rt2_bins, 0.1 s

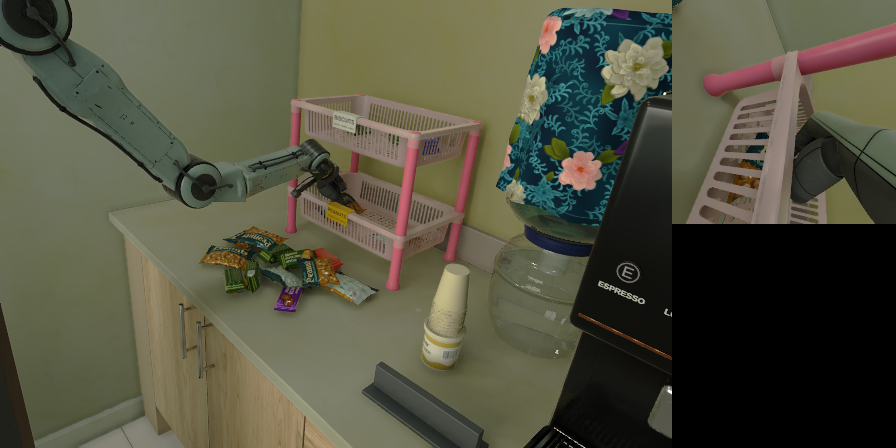R 856 -105 100, 50 -41 -77, 63 77 0, 1, tips 19 39 148, 22 67 150, 8 52 88, -13 49 78. Base. Camera -292 -818 632, 77 49 -40, 56 -82 8

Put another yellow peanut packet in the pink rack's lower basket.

0 128 128 127 128 128 128 235 128 120 129 127 137 129 128 128 129 128 128 128 128 128 128
